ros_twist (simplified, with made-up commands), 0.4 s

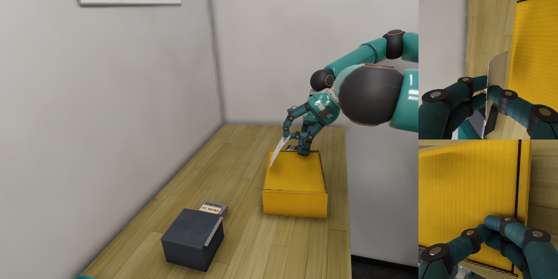R 539 -149 94, 17 42 -89, 27 -89 -37, 0, tips 0 -6 145, 12 4 146, -12 2 144. L 562 -40 202, 77 14 -63, -62 -11 -78, 0, tips 0 7 144, 12 -6 146, -12 -6 146. Base. Camera 403 706 522, 46 -80 -39, -89 -44 -13

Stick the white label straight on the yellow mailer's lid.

right_twist: {linear: {x: 0.000, y: 0.000, z: 0.000}, angular: {x: 0.00, y: 0.00, z: 0.00}}
right_gripper: {position: 0.000}
right_thumb: {thumb_x: 0.000, thumb_y: 0.000, thumb_z: 0.000}
right_index: {index_x: 0.000, index_y: 0.000, index_z: 0.000}
right_middle: {middle_x: 0.000, middle_y: 0.000, middle_z: 0.000}
left_twist: {linear: {x: -0.018, y: -0.027, z: -0.061}, angular: {x: -0.01, y: 0.00, z: 0.01}}
left_gripper: {position: 0.000}
left_thumb: {thumb_x: 0.000, thumb_y: 0.000, thumb_z: 0.000}
left_index: {index_x: 0.000, index_y: 0.000, index_z: 0.000}
left_middle: {middle_x: 0.000, middle_y: 0.000, middle_z: 0.000}
cmd_vel: {linear: {x: 0.000, y: 0.000}, angular: {z: 0.000}}
